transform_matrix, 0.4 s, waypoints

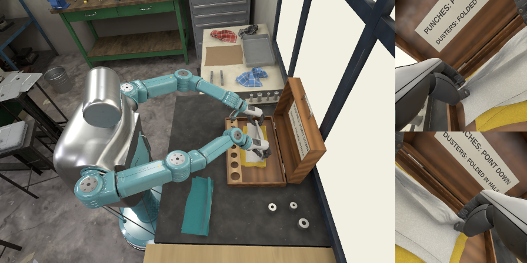R 718 71 44, 20 -1 -98, 98 -1 20, 0, tips 12 39 123, 21 51 125, 3 52 125. L 713 270 41, 17 0 -98, -98 1 -17, 3, tips 17 -40 123, 23 -58 125, 4 -59 125. Base. Camera 553 -555 1005, -13 63 -77, 99 5 -12
right matrix: 0.009 0.979 0.202 0.718 1.000 -0.008 -0.007 0.071 -0.005 0.202 -0.979 0.044; gripper: 0.000; thumb: 0.012 0.039 0.123; index: 0.021 0.051 0.125; middle: 0.003 0.052 0.125
left matrix: -0.006 -0.985 0.175 0.713 -1.000 0.006 -0.003 0.270 0.002 -0.175 -0.985 0.041; gripper: 0.003; thumb: 0.017 -0.040 0.123; index: 0.023 -0.058 0.125; middle: 0.004 -0.059 0.125
base: 0.000 0.000 0.000

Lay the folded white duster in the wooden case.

right matrix: 0.010 0.971 0.240 0.725 1.000 -0.010 0.000 0.071 0.002 0.240 -0.971 0.046; gripper: 0.014; thumb: 0.015 0.033 0.124; index: 0.021 0.061 0.125; middle: 0.004 0.060 0.125
left matrix: -0.005 -0.978 0.210 0.726 -1.000 0.006 0.002 0.271 -0.003 -0.210 -0.978 0.042; gripper: 0.022; thumb: 0.015 -0.029 0.124; index: 0.021 -0.064 0.125; middle: 0.004 -0.063 0.125
